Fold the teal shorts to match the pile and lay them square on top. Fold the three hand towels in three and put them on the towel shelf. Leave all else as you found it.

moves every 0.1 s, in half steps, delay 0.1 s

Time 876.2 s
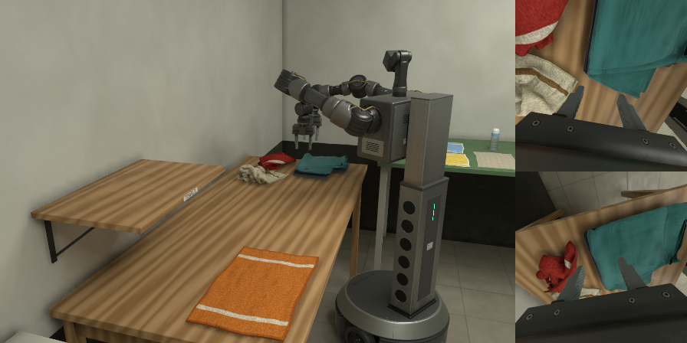C518 R573655878491597476594500467060e636577859 L558652819500600501595501467060e533559767

L503486495
L500500500
R499502502
hold
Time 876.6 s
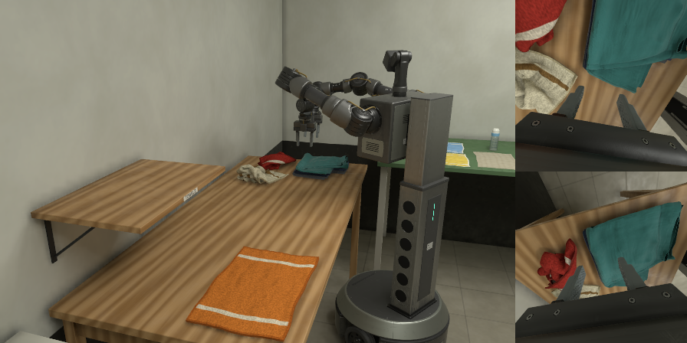C518 R574653878492597476594500467060e637575859 L558651818500600500595500467060e533558767

hold
B504500505
B515500516
B528501528
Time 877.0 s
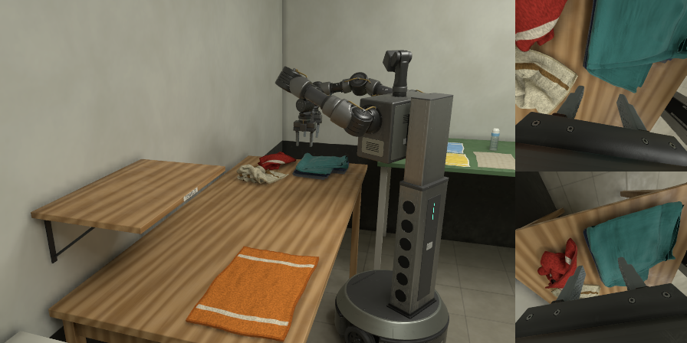C518 R571652878491597476595501468060e633576860 L556650818499600500595501469060e532558766

R492504502 B533501533
R490506502 L490506502 B526501526
hold
R511492495 L511492495
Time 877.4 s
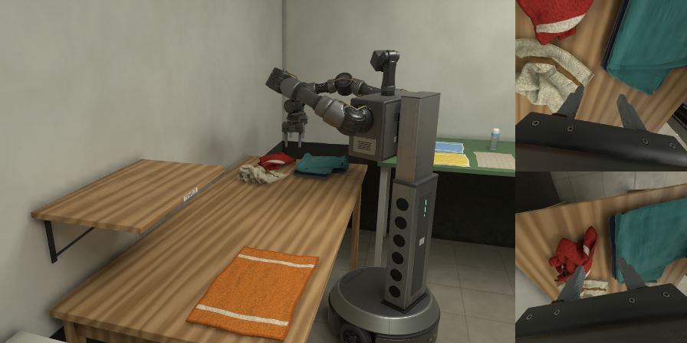C518 R551655880495597475597499476060e618576865 L541652819501600499597499476060e523558764

hold
hold
hold
L489508505
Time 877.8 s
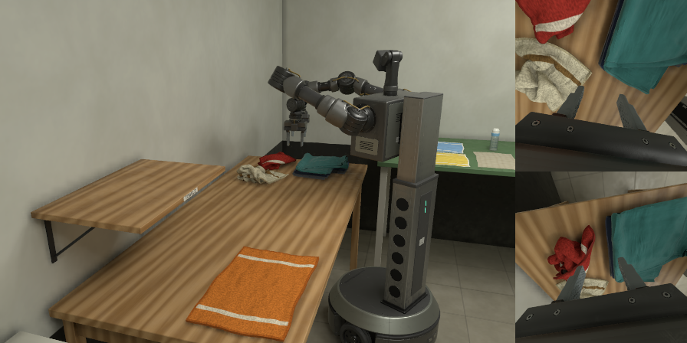C518 R556651877493597476597501475060e619575865 L546649817499600500597501476060e524558764

hold
hold
hold
hold
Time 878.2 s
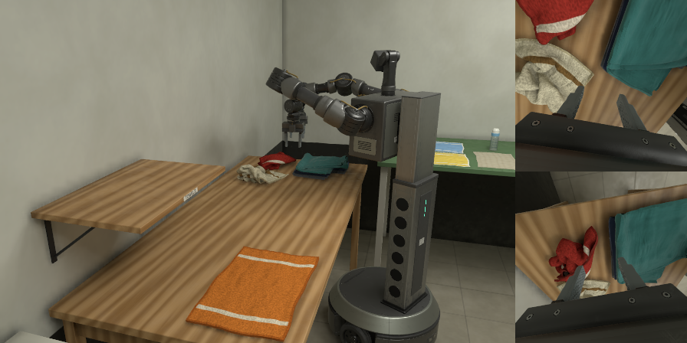C518 R554653879494597475597500475060e619576865 L544651818500600499597500476060e524558765

R502502500498506500500 L490502509499512502500
R498512507496512501500 L473510525495526503503
R498516509496516501500 L467512533493532506500
R502512508497516503500 L471508532493532506505
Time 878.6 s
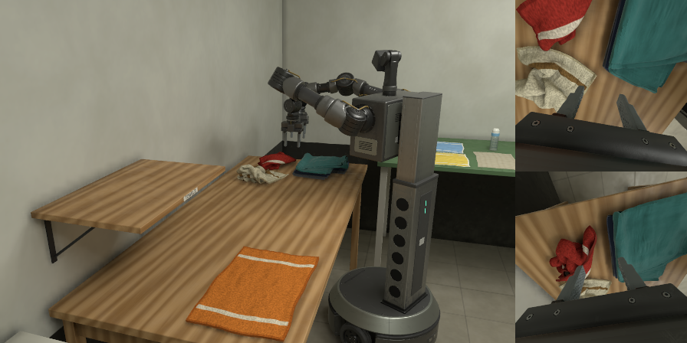C518 R554655880491596474595500469060e620577868 L540652822497600497593501462063e526558769

R505510503497514503500 L471506526493532506500
R502508501497514503500 L471506526493532506500
R499512502496516501500 L470508528494534508500
R500512506494516501500 L469510531494534508504
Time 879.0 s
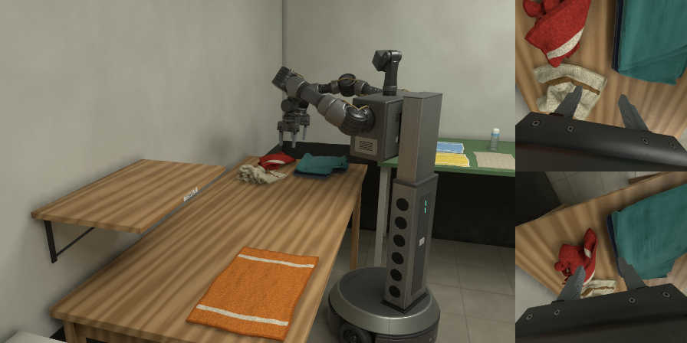C518 R554657880487595473591501458060e623579872 L534653827492599493581503442065e531559776

R501512506495514503500 L469508531493532506500
R501510506497514503500 L470508528493532506500
R501510504497516503500 L472506528494532508500
R501510504496516501500 L470506528494532508504
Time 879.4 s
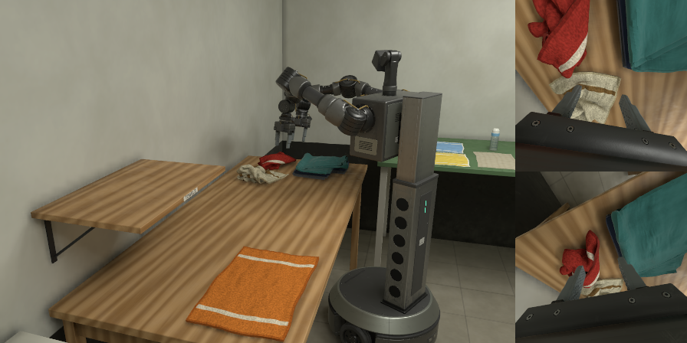C518 R555659881482594472585501448060e626581876 L527655834485598491563502423074e536561783

R501512506496516501500 L469508531495532505500
R499512504497516503500 L469508531495532505500e518520529
R499510504497516503500 L471508530493532506500e515528527
R501510504497514503500 L471508530494532508500e515530527
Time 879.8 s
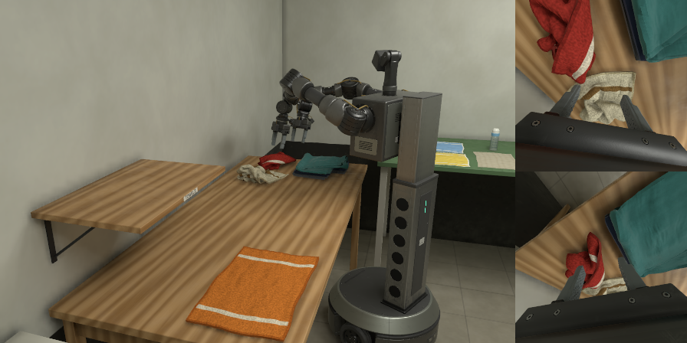C518 R555662882477593472579501439060e630584880 L521657841480597490544500410073e541565789

R499512504497514503500 L474512527496534509500e511522520
R497514503497512503500 L477514524499532511503e502520510
R497514503497512503500 L481514521501532510500e498518507
R496516501497512503500 L481516521501532510504e495520503
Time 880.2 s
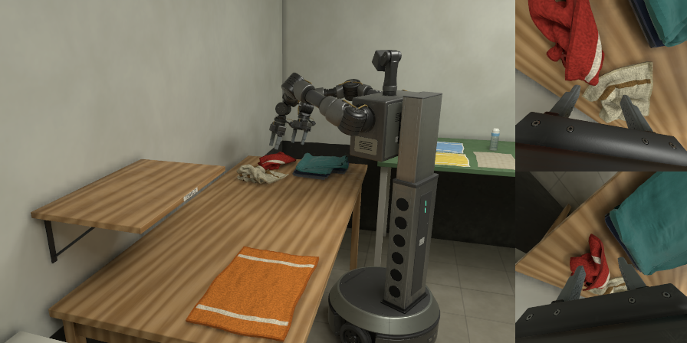C518 R554665883473592472573501432060e632587883 L516660845471596495522501402073e542569792

R497516503497512503500 L479514522501532510500e494516501
R497516503497512503500 L479516524501532510500e492520500
R497516503497512503500 L479516524501534510500e489520497
R495514503497514505500 L481516523501534510504e486520495
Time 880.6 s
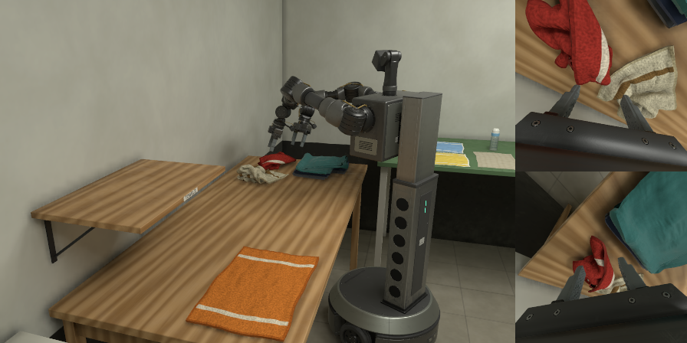C518 R553668884469591472568500426060e635591885 L513663850465594501502502400077e540573792

R495514503497514505500 L481514521501532510500e489516497
R497516505499512502500 L481514523501532510500e488516495
R497516503499512502500 L482516525501532510500e488520495
R495516503497512503500 L481516523502534510500e479526491
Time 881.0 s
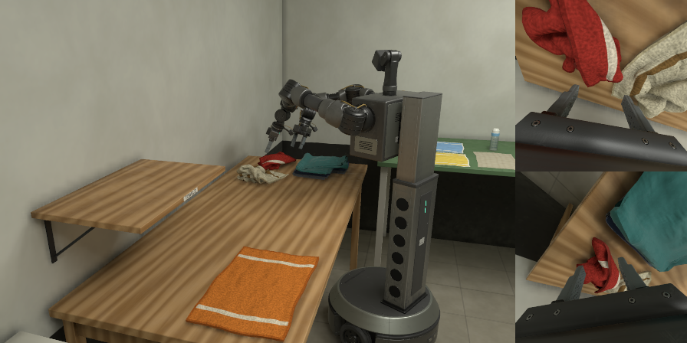C518 R552671885464589474560501420060e637594887 L508666855460591511476501403078e538577792

R497516503497512503500 L481516523503532512503e479526489
R497512503497512503500 L483514521501530510500e483522490
R498508500499508502500 L489510515500520506500e490516494
hold
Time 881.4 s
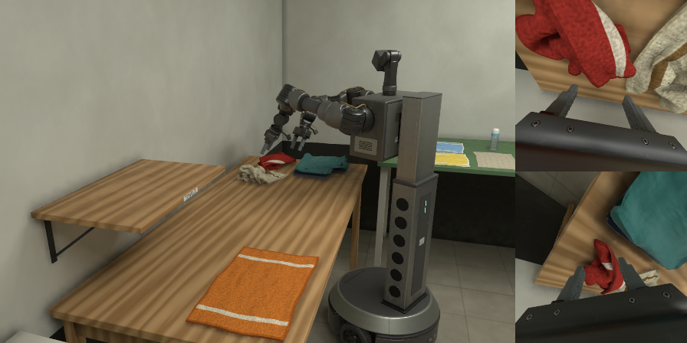C518 R552674885461588475554500416060e639598889 L505669859457588519459500409081e535582790

hold
hold
R495514497 L496510501508504498496
R491530496500498500497 L491524504513508495494
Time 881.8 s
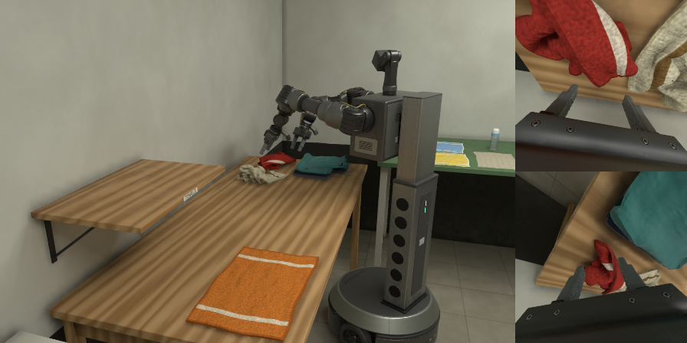C518 R551674885460588475554500416060e639598889 L505669859458588521458501409080e534582789

R488542493500496500500 L487532505516510492500
R486540493500496500500 L485532506516510492497
R488540495 L488532503517508494500
R490536494500498500500 L491530504515508494500
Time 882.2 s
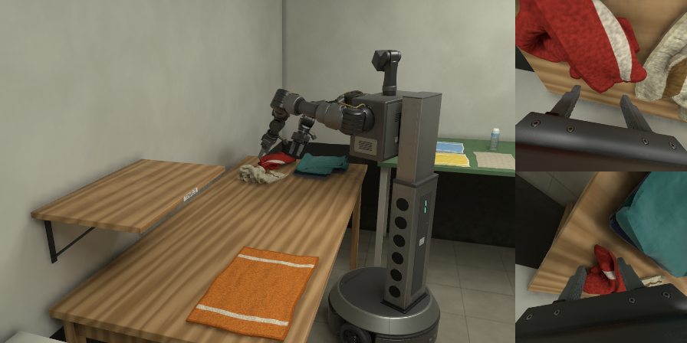C518 R549683884461588474556500417057e634603885 L502676860464587533453514413072e526587782

R495530495 L493524504511506495500
R495522497 L495520503
R498518499500500500497 L496518501
R498518499500500502497 L498518500
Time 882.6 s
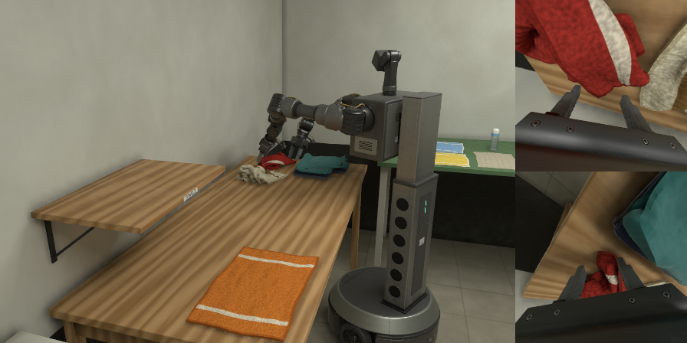C518 R548688883461588473557500418056e632607883 L501681861467586538451519415072e524591780

R498518499 L498518500e498522500
R497516497500500500500 L496516501e496528499
R497510497
hold
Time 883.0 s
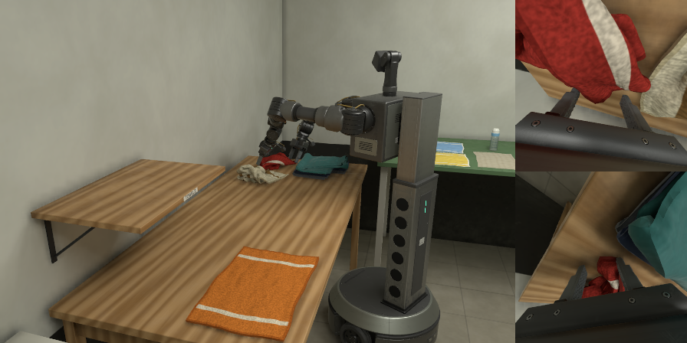C518 R547691883461588473557500418054e631609882 L501684861467586538451519415072e523595779

L500500500
R502502500500500500493 L500500500500500500490
R500504500
hold
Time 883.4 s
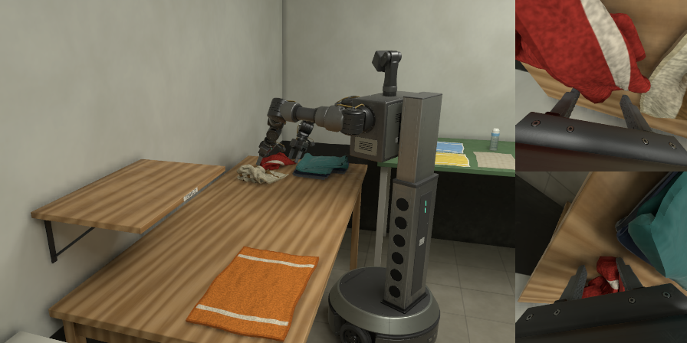C518 R547691882461588473557500418047e631609882 L500684861467586538451519415064e523595779

hold
hold
R500502502500500500492 L500500502500500500489
hold
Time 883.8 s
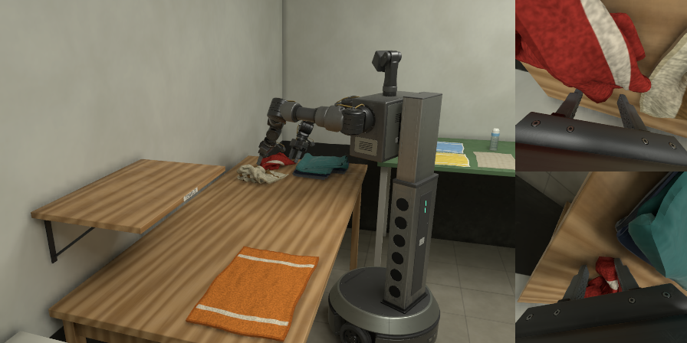C518 R547691882461588473557499418039e631609882 L500684861467586538451519415051e523595779

hold
hold
R500502500502500500492 L500500500500500500490
hold
hold
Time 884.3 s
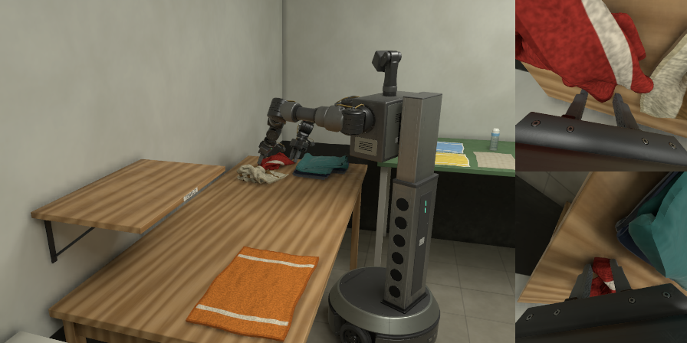C518 R547691882461588473557500418031e631609882 L501684861467586538451519415041e523595779

hold
R500502500500500500490 L500500500500500500490
R500502500500500500490
hold
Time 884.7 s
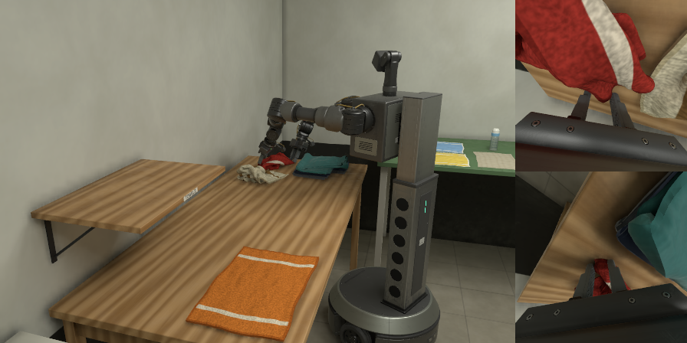C518 R547691882462588473557500418021e631609882 L501684861467586538451519415031e523595779

hold
hold
hold
R500502502500500500503
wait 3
R500502500500500500497
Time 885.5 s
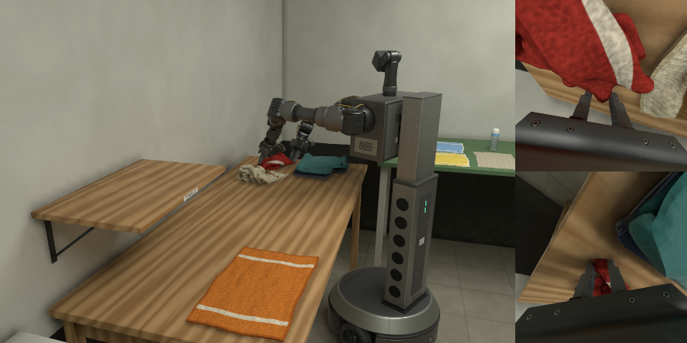C518 R547691882461588473557500418024e631609882 L501684861467586538451519415031e523595779

hold
hold
R500502500500502500509
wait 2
R500502500502500500490
hold
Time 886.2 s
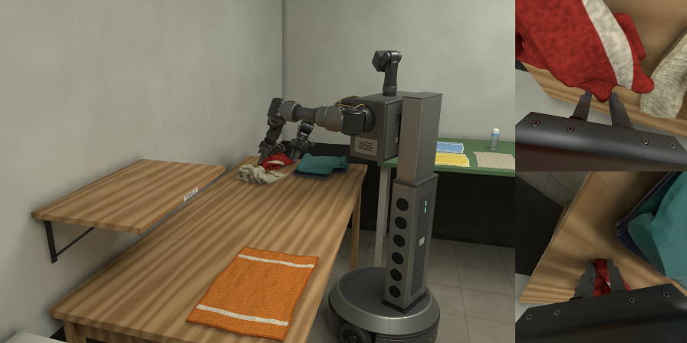C518 R547691882461588473557500418023e631609882 L501684861467586538451519415031e523595779

hold
R500502500500500500507
hold
hold
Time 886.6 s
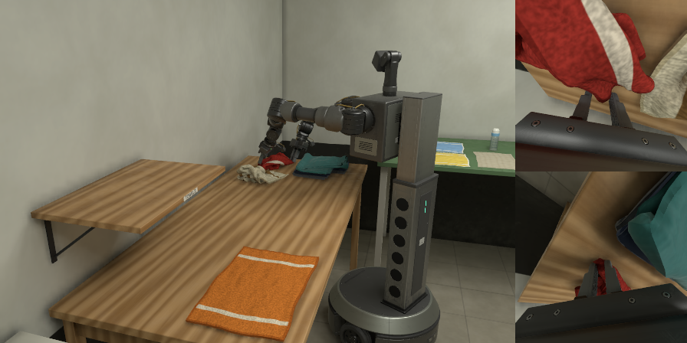C518 R547691882461588473557500418021e631609882 L501684861467586538451519415031e523595779

hold
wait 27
R502502500500500500490 L500500500500500500490
R502502500500500500490
R500504500500500500490
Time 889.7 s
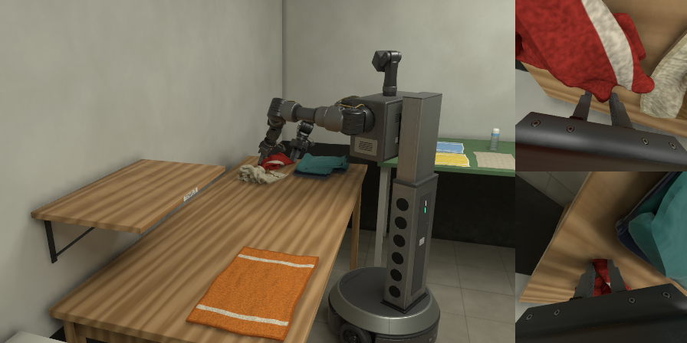C518 R547691882461588473557500418014e631609882 L501684861467586538451519415021e523595779

hold
L500500500498500500497
hold
hold
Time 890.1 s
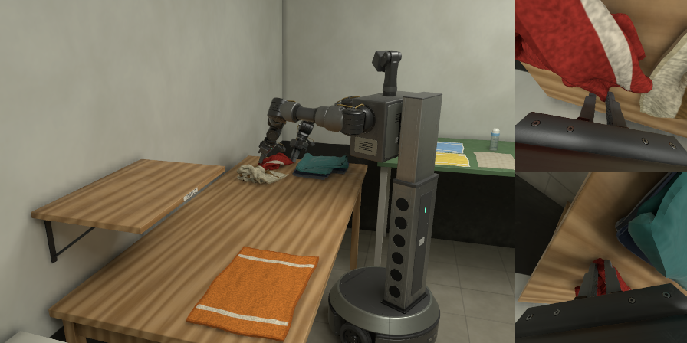C518 R547691882461588473557500418014e631609882 L501684861467586538451518415018e523595780

R500502500500500500503
R500502500500500500495 L498500500502500500491
hold
R500502500500500500495 L500500500500500500500
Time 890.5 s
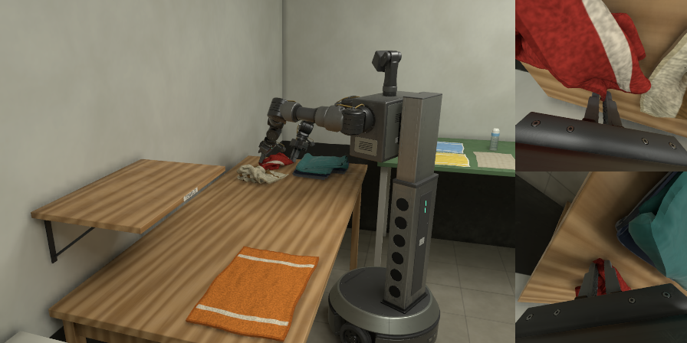C518 R547691882461588473557500418008e631609882 L500684861467586538451519415009e523595779

hold
R500504502500500500495 L500500500500500500495
hold
hold
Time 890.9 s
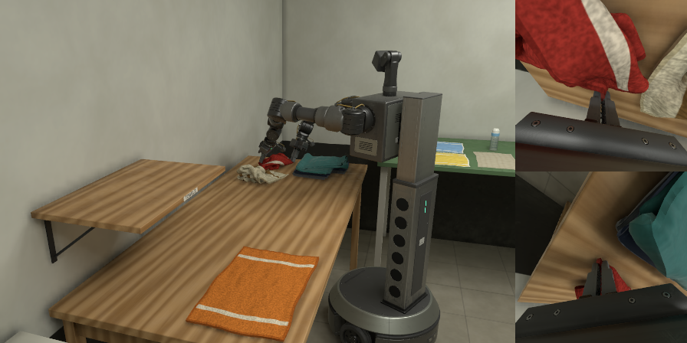C518 R547691882461588473557500418004e631609882 L500684861467586538451519415004e523595779

hold
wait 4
R502494500 L502492500498498500500
R503476497 L503478495494492501500
R503462497 L507464494492488500500
